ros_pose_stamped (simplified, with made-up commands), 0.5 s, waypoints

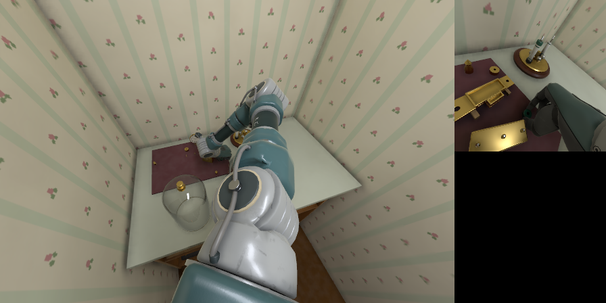R 268 -584 23, 11 -8 -99, -58 -82 0, 5, tips 15 32 124, 15 61 125, 6 44 70, -10 40 61, -21 40 55. Base. Head -73 49. Camera 75 -81 697, 20 -63 -75, -95 -30 0
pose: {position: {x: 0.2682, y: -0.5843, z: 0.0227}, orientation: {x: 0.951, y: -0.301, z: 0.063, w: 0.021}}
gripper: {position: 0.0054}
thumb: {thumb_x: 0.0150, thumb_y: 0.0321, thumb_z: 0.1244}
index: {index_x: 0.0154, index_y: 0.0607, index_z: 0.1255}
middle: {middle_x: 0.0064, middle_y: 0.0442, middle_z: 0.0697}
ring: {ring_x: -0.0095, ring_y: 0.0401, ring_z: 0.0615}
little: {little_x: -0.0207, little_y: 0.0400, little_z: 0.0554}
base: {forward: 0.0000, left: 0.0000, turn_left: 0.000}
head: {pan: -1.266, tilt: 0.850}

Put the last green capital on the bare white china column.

pose: {position: {x: 0.2674, y: -0.5866, z: 0.0373}, orientation: {x: 0.951, y: -0.301, z: 0.063, w: 0.022}}
gripper: {position: 0.0000}
thumb: {thumb_x: 0.0169, thumb_y: 0.0507, thumb_z: 0.1177}
index: {index_x: 0.0184, index_y: 0.0430, index_z: 0.1186}
middle: {middle_x: 0.0064, middle_y: 0.0443, middle_z: 0.0649}
ring: {ring_x: -0.0095, ring_y: 0.0410, ring_z: 0.0572}
little: {little_x: -0.0210, little_y: 0.0408, little_z: 0.0524}
